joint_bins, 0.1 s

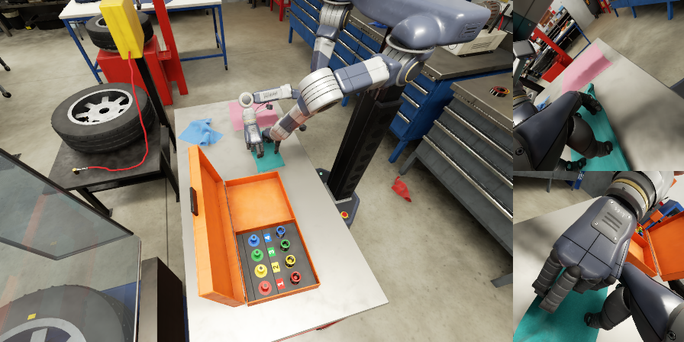R joints -41 34 50 62 12 -89 -93, 469 3 16, -3 1 -100, 0 100 1, 62, tips 15 8 124, 24 85 125, 6 85 125, -10 40 66, -21 39 59. L joints 12 87 -147 85 27 9 51, 391 2 23, 3 -2 -100, 0 100 -2, 61, tips 15 -9 125, 23 -85 126, 6 -85 125, -10 -40 66, -22 -39 59. Torso joints 681. Base. Camera 670 765 817, -16 -62 -77, -97 26 -1

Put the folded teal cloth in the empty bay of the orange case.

128 128 128 128 128 128 128 164 128 128 128 128 128 128 128 129 128 128 128 128 128 128 128 128 127 128 127 128 128 128 164 128 128 128 128 128 128 128 128 128 128 128 128 128 128 128 128 128 128 128
